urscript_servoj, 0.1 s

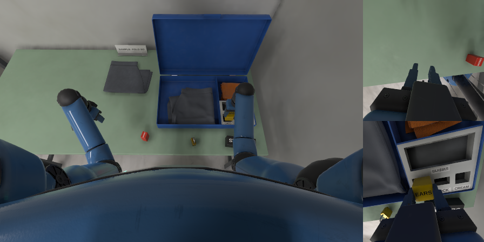R joints 8 10 86 0 -96 -7, 497 -273 99, 0 0 -100, -1 -100 0, 45. L joints 31 8 100 3 -104 -51, 441 423 162, 9 0 -100, -35 -94 -3, 30. Torso joints 790. Base. Head 0 66. Camera 90 0 912, 41 0 -91, 0 -100 0
servoj([0.1368, 0.1797, 1.5039, 0.0016, -1.6835, -0.1245]) # right
rq_move(133) # right
servoj([0.5484, 0.1367, 1.7537, 0.0518, -1.8132, -0.8953]) # left
rq_move(175) # left
set_torso([0.790])
set_base([0.000, 0.000, 0.0000])
set_head([-0.0001, 1.1483])

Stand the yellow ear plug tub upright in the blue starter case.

servoj([0.1319, 0.1764, 1.5076, 0.0015, -1.6840, -0.1202]) # right
rq_move(160) # right
set_base([0.000, 0.000, -0.0002])
set_head([0.0021, 1.1465])
